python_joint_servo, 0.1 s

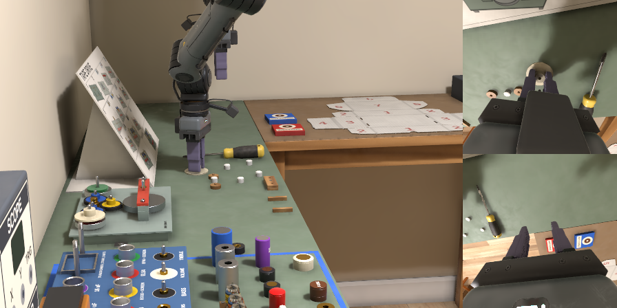R joints 38 57 -106 123 -43 -53 -44, 143 -229 182, 0 0 -100, 1 -100 0, 46. L joints 16 21 -78 74 -33 -52 86, 224 80 18, 0 0 -100, -33 -94 0, 20. Torso joints 717. Base. Camera 267 1793 526, -7 -96 -27, -100 8 -2
right.servo_j([0.657, 0.988, -1.849, 2.142, -0.752, -0.928, -0.775])
right.gripper.move(0.046)
left.servo_j([0.275, 0.370, -1.364, 1.292, -0.572, -0.903, 1.497])
left.gripper.move(0.020)
torso.move(0.717)
base.move(0.000, 0.000, 0.000)

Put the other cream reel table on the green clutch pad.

right.servo_j([0.657, 0.987, -1.848, 2.142, -0.752, -0.928, -0.774])
left.servo_j([0.260, 0.405, -1.317, 1.388, -0.640, -0.959, 1.533])
left.gripper.move(0.000)
